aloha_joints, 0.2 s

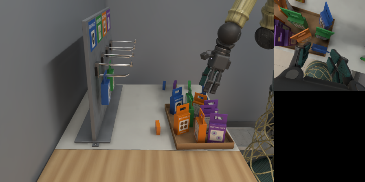R joints 159 -11 6 129 -9 -19 54, 607 -166 127, 22 -16 -96, -57 -82 1, 62. Torso joints 555. Camera 1418 489 522, -52 -76 -38, -83 56 -1
[2.778, -0.191, 0.104, 2.244, -0.164, -0.328, 0.935, 0.55, 0.555]

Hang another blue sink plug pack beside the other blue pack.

[2.758, -0.200, 0.100, 2.250, -0.162, -0.299, 0.938, 0.55, 0.555]
